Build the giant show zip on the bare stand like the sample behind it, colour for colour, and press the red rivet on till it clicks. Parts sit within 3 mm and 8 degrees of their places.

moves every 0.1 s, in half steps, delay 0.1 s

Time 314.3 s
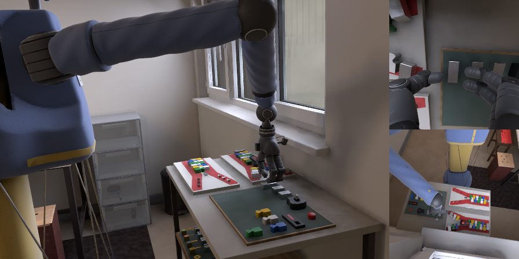C512 R563623561500600499525499403041t500467659i515530660m485530661e534477478

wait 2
R497514503t500507500i500495500m500494500
R497528503
R497524500i500495500m500494500
R497508500501500501500t500503500i500495500m500494500
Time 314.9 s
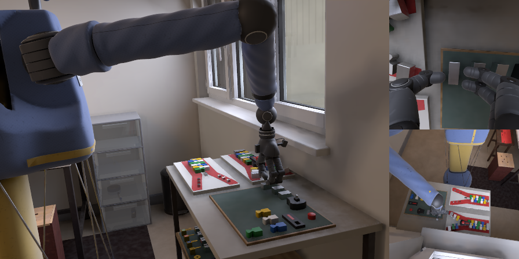C512 R563626561500600499525499403032t500472659i515527660m485526661e535479479

Ri500495500m500494500
R496500502t500502500i500495500m500494500
Rt500503500i500495500m500494500
Rt500504500i500495500m500494500
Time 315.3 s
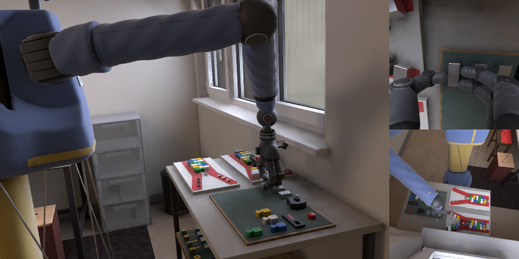C512 R563628561499600500525500403023t500475659i515521660m485520661e535480478

Rt500504500i500495500m500494500
Rt500499500i500495500m500499500
Rt500501498i500499499m500498498
Rt500504497i500498498m500497497
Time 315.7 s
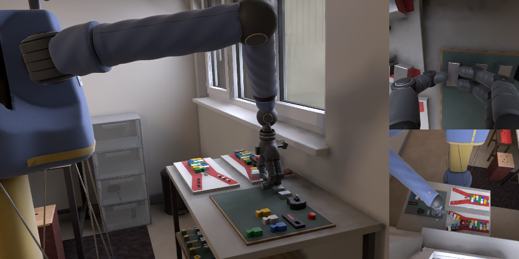C512 R563627561499600500525500403017t500477660i515517661m485516661e535480478

Ri500500499
Rt500505498i500498499m500496499
Rt500505498
Rt500506498i500497499
Rm500494498
hold
R496496504
R493486507t500507496i500496498m500494497
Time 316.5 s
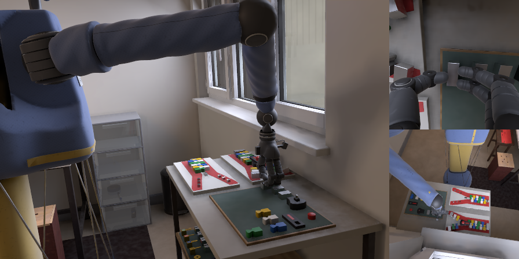C512 R563627561499600500525500403017t500477659i515517660m485516661e535480478

R481474523
R466464545
R454462561e501482520
R447464568
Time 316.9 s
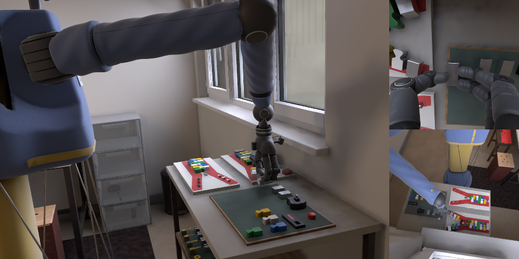C512 R559622566499600500525500403016t500478659i515516660m485516661e535478481

R443470576
R437482583
R433490590
R429494595e502508557
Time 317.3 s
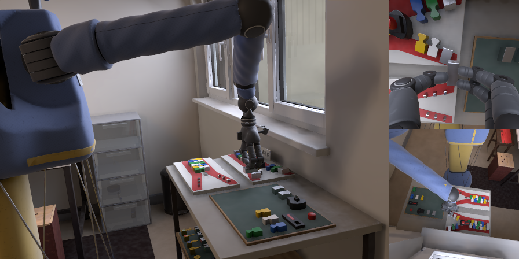C512 R547616583500600500525500403016t500478659i515516660m485516661e535474493

R427498596e500506562
R426498598
R426500595
R429502595500500500500
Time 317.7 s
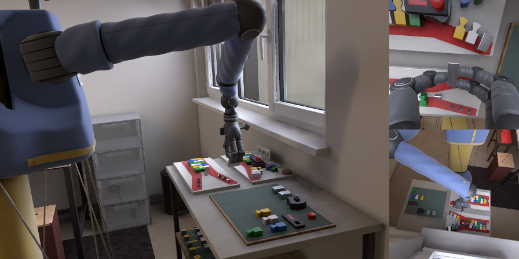C512 R531615604500600500525500403016t500478659i515516660m485516661e535475513

R429504595
R429504595
R427502596e484510567
R427506596
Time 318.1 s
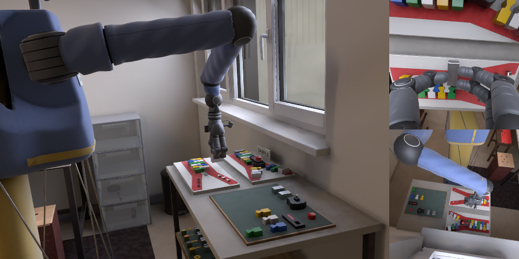C512 R516616624500600499525499403016t500478659i515516660m485516661e531479534

R429506595
R429508595
R434508589
R442508577
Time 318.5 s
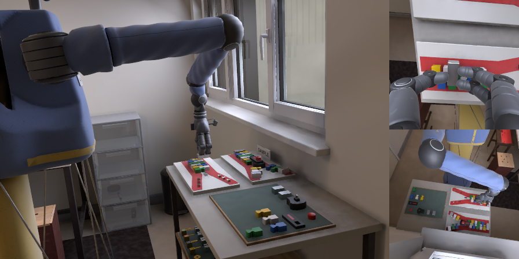C512 R500617645499600499525499403016t500478659i515516660m485516661e524483556

R453506560
R468506541
R482504522
R492502509
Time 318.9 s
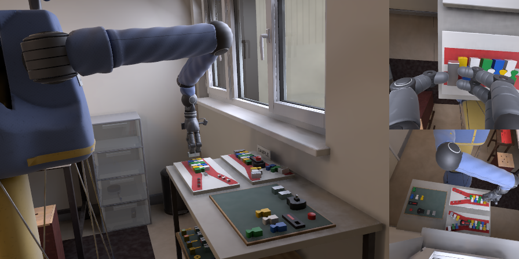C512 R490618659499600499525499403016t500478659i515516660m485516661e517486569

hold
hold
hold
hold
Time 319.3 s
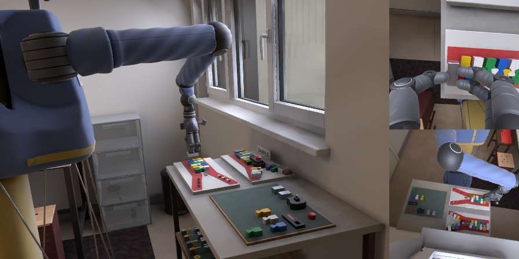C512 R489618660499600500525500403016t500478659i515516660m485516661e517486570

R500502500
hold
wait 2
R499504501
R497508500
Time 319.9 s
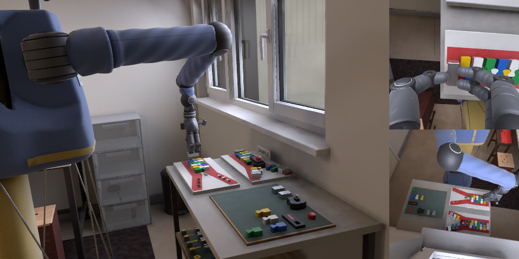C512 R489618659499600500525500403016t500478659i515516660m485516661e517486570

R497512500
R497512500499500501500
R497512500
R497512500
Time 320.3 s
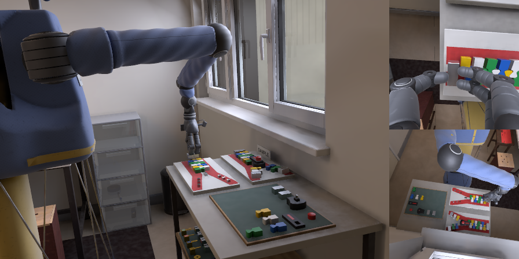C512 R489620659499600499525500403016t500478659i515516660m485516661e517488570

R496512502
R497512503
R499512501
R499512501
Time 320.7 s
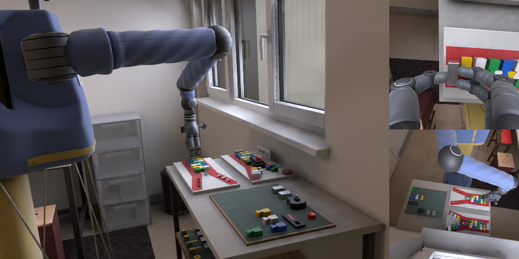C512 R489623659499600499525499403016t500478659i515516660m485516661e517490570

R499512501
Re513498477
hold
hold
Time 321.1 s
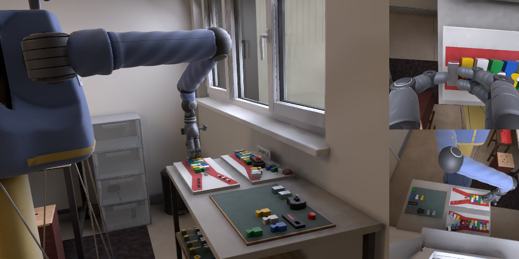C512 R489625659499600499525499403016t500478659i515516660m485516661e517491571

hold
R499502501t500504498i500498499m500495498
R499504501t500501500i500499500m500499500
Rt500499500i500501500m500501500
Rt500497500i500503500m500503500
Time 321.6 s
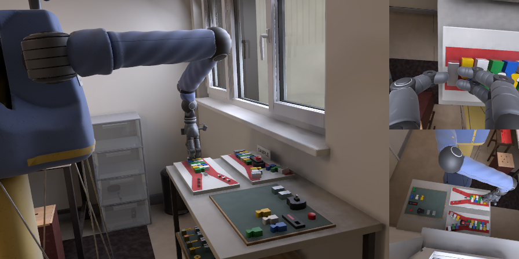C512 R489625659499600499525499403016t500477659i515516660m485516661e516491571

R497498500t500496500i500504500m500504500
R499492499t500491500i500511500m500512499
R504488487i500511500m500512499
R509488470i500509500
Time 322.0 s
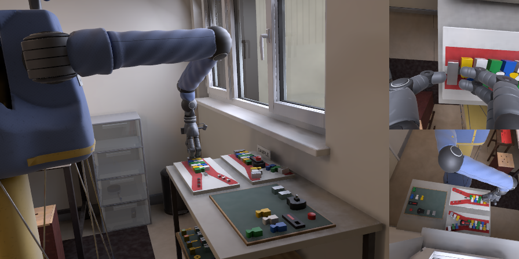C512 R489624659499600499525499403031t500471659i515524660m485524661e517490571

R520490437t500499499
R530494405
R538496388e555480373
R537498387e549478371
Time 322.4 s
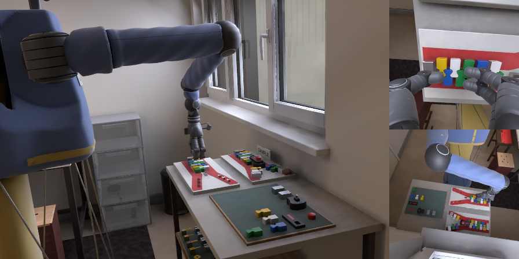C512 R495622642499600499525500403039t500468658i515530660m485530660e523487558

R535498388e545482367
R535498388e539486364
R538498388e532484363
R538502388
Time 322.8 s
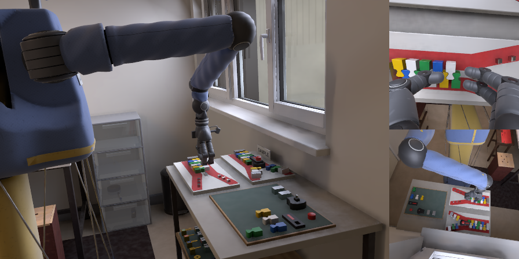C512 R504621617499600500525500403039t500468658i515530660m485530660e532482534

R537498390
R537500387
R538502388e507490357
R537500390e500488358
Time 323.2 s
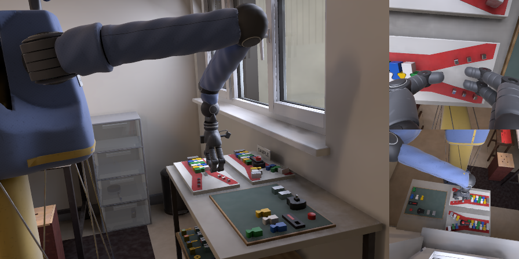C512 R513621592499600500525500403039t500468658i515530660m485530660e536480509

R537500390499500499500e494492353
R537502390e488498358
R537504387e481498359
R538502388e475498357
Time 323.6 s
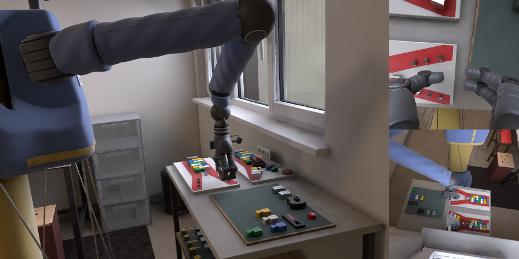C512 R521621567499600500525500403039t500468658i515530660m485530660e535477483

R538502388e468502353
R535504388e462504361
R535504388e457506367
R538502391e451506367
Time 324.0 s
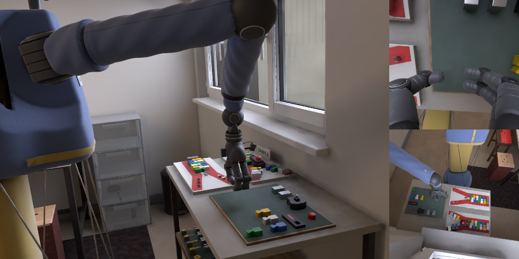C512 R530622542499600500525500403039t500468658i515530660m485530660e530476458

R538506388e447510375
R538504388e443512379
R537504390e440514385
R537506390e436522386
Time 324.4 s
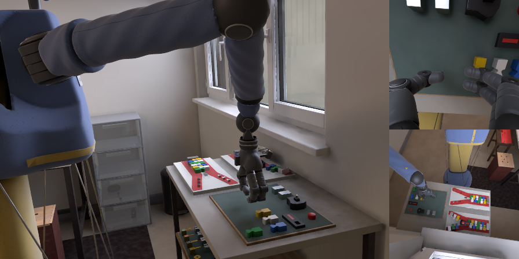C512 R539622516499600500525500403039t500468658i515530660m485530660e520476434

R536506394500500497500e429552385
R536506397e424574385
R532506401e428568404
R528504414e442540430
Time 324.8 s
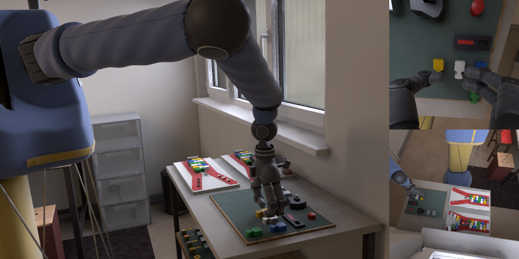C512 R548624493500600500525500403040t500468658i515530660m485530660e507484412

R519504441
R511502467
R504502484
hold
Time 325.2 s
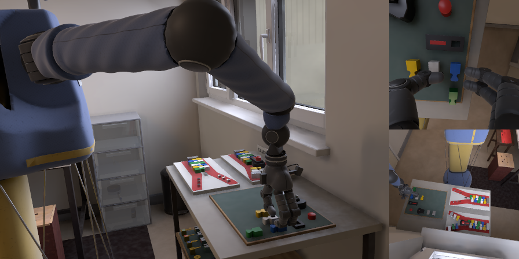C512 R552625480500600500525500403040t500468658i515530660m485530660e499489402

hold
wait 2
R497498503
R496498504
R496498504
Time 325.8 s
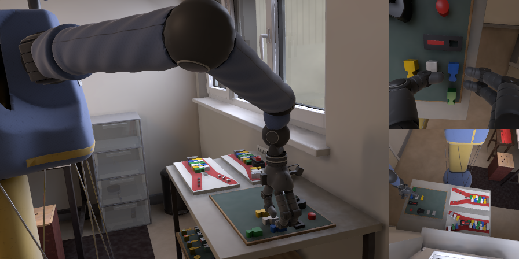C512 R552624480500600500525500403040t500468658i515530660m485530660e499489402

hold
hold
R497514503t500505500i500496500m500496500
R497526503t500507500i500495500m500495500
R497522500i500495500m500495500
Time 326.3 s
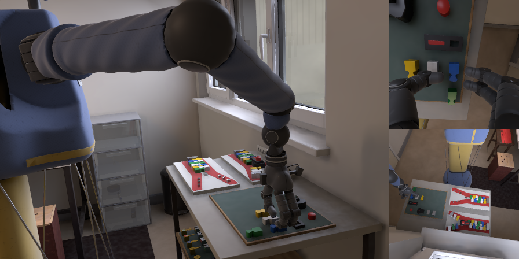C512 R552625480500600500525500403038t500469658i515529660m485530660e499489402

R497508500i500495500m500495500
Ri500495500m500495500
Rt500501500i500495500m500495500
R497500503t500502500i500495500m500495500
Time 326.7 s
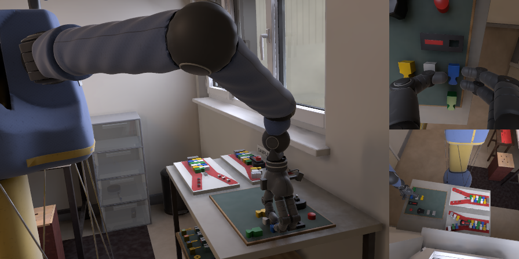C512 R552628480500600500525500403025t500475658i515523660m485523660e500490403

Rt500503500i500495500m500495500
Rt500504500i500495500m500495500
Rt500504500i500495500m500495500
Rt500499500i500499500m500495500
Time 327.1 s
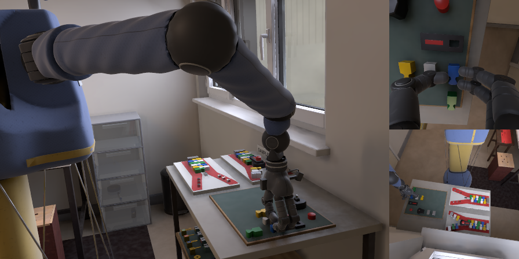C512 R552628480500600500525500403017t500478659i515517660m485517660e500490403

Rt500500499i500499499m500499499
Rt500503498i500498498m500499498
Rt500505497i500497498m500499498
Rt500506497i500496498m500497498
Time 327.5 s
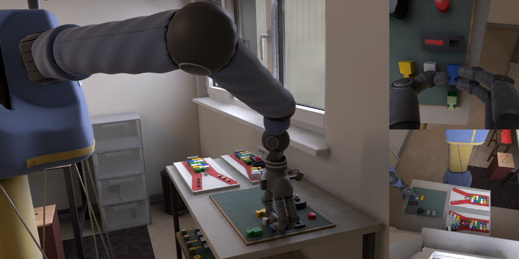C512 R552628480500600500525500403016t500477659i515517660m485515660e500490403

hold
R497498503t500506498i500495498
R496488504
R495476509
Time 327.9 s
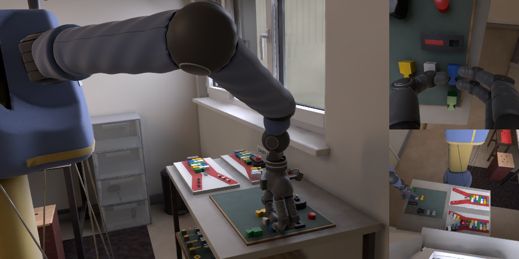C512 R552628480500600500525500403016t500478659i515517660m485515660e500490403

R490468526
R483466547500498500500
R475474575499494501500e525492529
R468484596499492501500e537492542
